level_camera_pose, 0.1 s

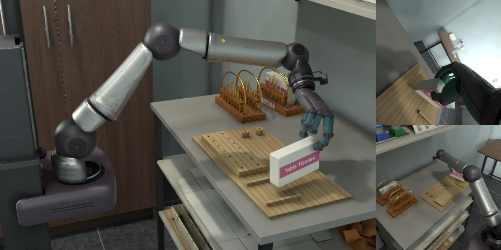R 314 545 1116, -21 93 -30, 55 -14 -82, 32, tips 16 23 124, 24 69 125, 7 69 125, -9 40 60, -21 40 55. Base. Camera 668, 0 41 91, 100 0 0
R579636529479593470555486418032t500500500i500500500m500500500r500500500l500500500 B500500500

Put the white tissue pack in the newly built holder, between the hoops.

R579635529478593470555487418017t501511498i499495499m500494498r499500497l500500499
